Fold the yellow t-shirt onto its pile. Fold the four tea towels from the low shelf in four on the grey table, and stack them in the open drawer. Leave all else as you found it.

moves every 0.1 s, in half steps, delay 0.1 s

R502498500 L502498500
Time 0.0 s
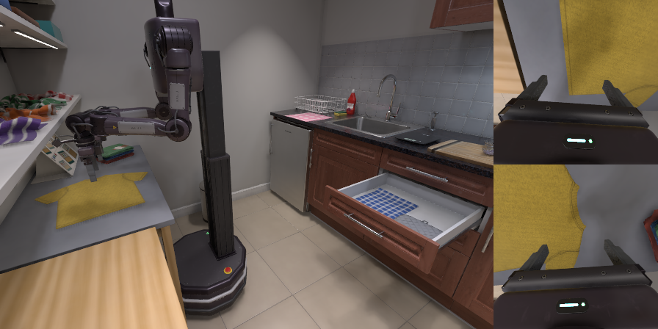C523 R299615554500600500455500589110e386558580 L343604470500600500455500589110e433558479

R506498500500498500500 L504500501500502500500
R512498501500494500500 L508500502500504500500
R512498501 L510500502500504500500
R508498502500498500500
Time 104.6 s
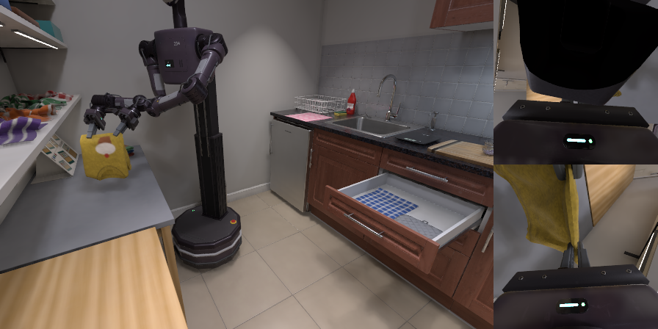C523 R316578515501566425513426434007e369555622 L344577521464558427487574566007e442529528

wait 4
R504498509 L504498507
R506498516 L507498514
R507498520 L507498522
R508498525e498502518 L508498525
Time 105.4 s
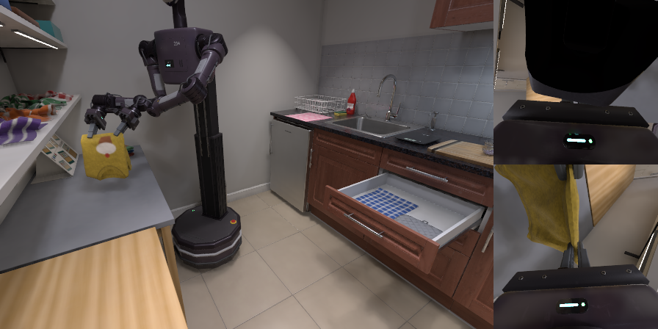C523 R317579517500566425513426434007e369555623 L344577522463558427487574566007e441528528

R508498525e492504523 L508498527
R506498524e492504523 L508498525
R507498520 L507498520
R506498516 L506498516
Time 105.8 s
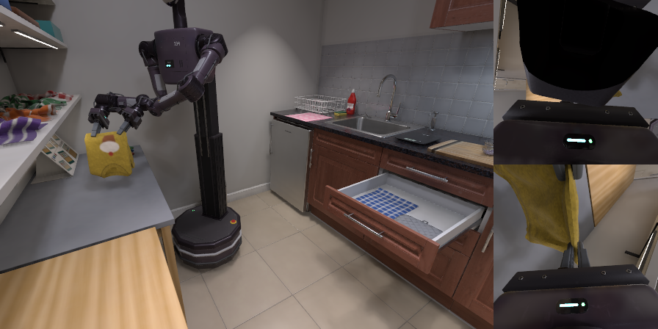C523 R318578522500566425513426434007e369556628 L345577527463558427487574566007e438526528

L506498510
R503498503
hold
hold
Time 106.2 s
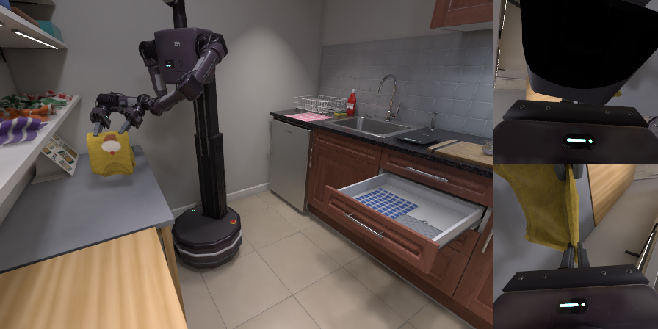C523 R318578524501566425513426434007e370556630 L346577530463558427487574566007e437525527

hold
hold
L506498501
hold
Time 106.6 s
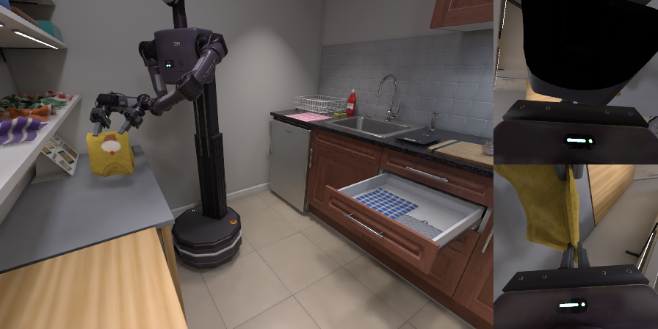C523 R318579524501566425513426434007e370556630 L346577530464558427487574566007e437525527

hold
hold
hold
hold
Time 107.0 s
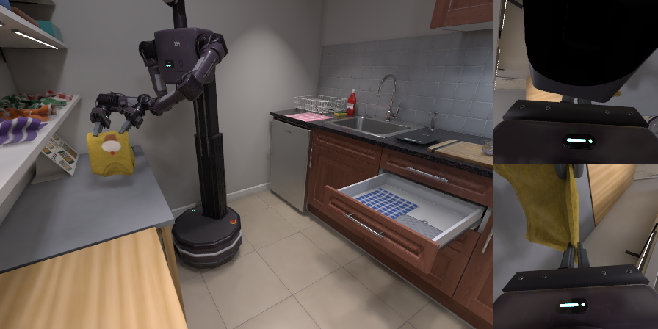C523 R318579524501566425513426434007e370556630 L346577529463558427487574566007e437525527

hold
hold
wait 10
B500500495
B501502483
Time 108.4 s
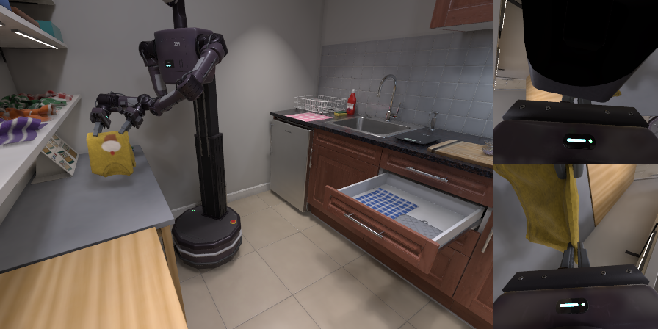C523 R318579524501566425513426434007e370556630 L346577529464558427487574566007e437525527

B501504467
L501498502 B501505453
B502506442
B502507436
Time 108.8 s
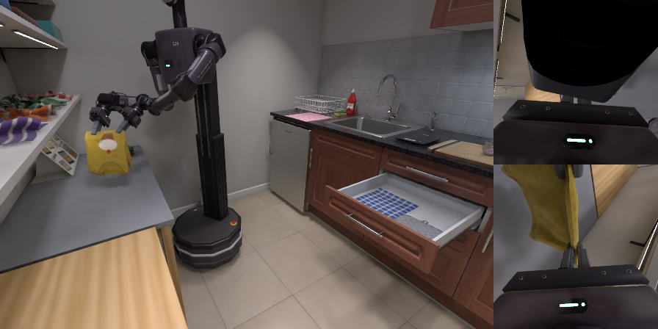C523 R311579533494567426507426433007e372556634 L339577536457558431493574567007e429525525

B502507434
B502506437
B502506444
B501505455
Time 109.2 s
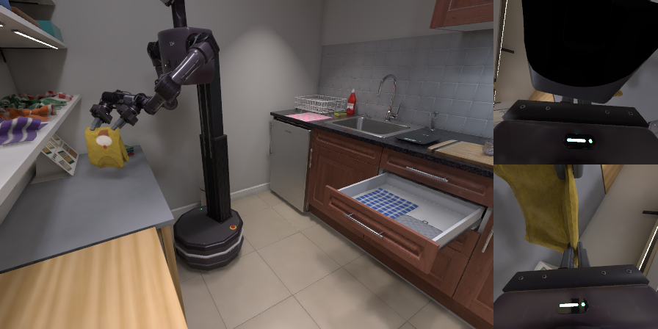C523 R297578555479566428494426433007e377556641 L325577552444558441507574567007e412525523

B501503469
B501501485
B503497491
B510489481
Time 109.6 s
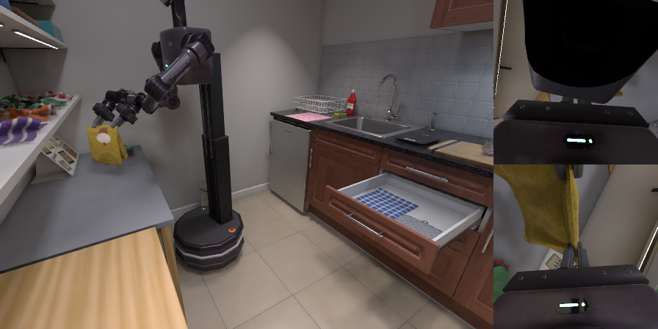C523 R292578566472566431487426434007e380556644 L319577561438558447513574566007e403525523

B520479464
B527471450
B531466440
B533463436
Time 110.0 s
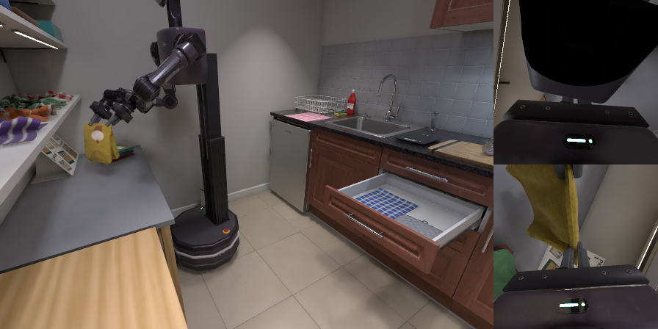C523 R278578580464566434481426436007e371556650 L304577572433558454520574564007e383525527

B532464438
B528469445
B522476457
B514485472
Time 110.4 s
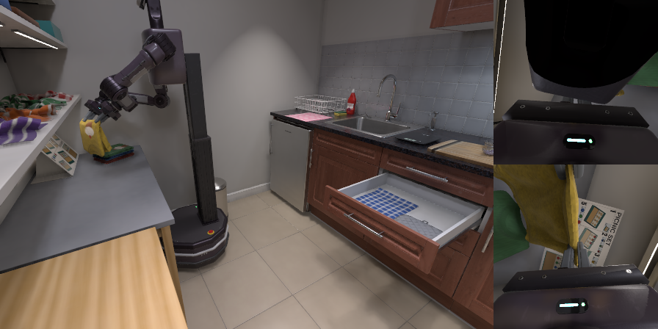C523 R250579613453566442468426441007e358556662 L274578600426558467532574559007e345525540

B505494489
hold
hold
hold
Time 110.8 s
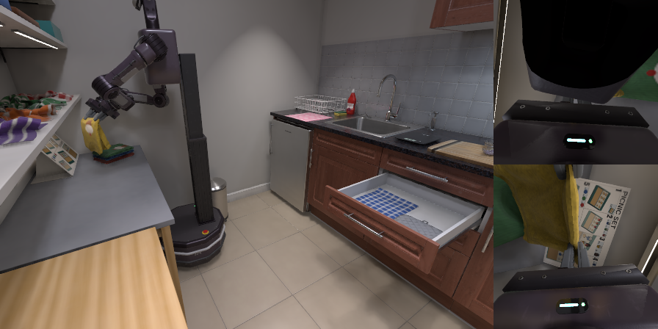C523 R246578622450566444466426443007e356556666 L269577608424558470535574557007e335524544

hold
hold
hold
hold
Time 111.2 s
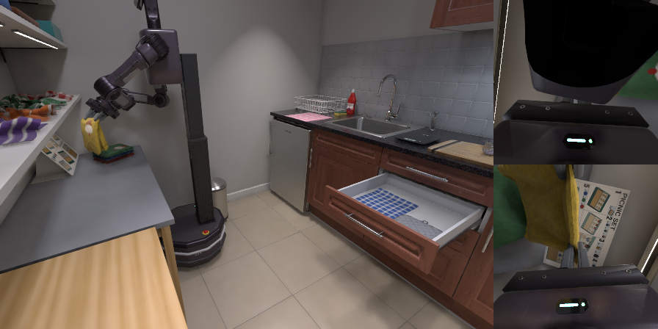C523 R246579622450566444466426442007e355556666 L270577608424558470535574557007e336525545

hold
hold
hold
hold
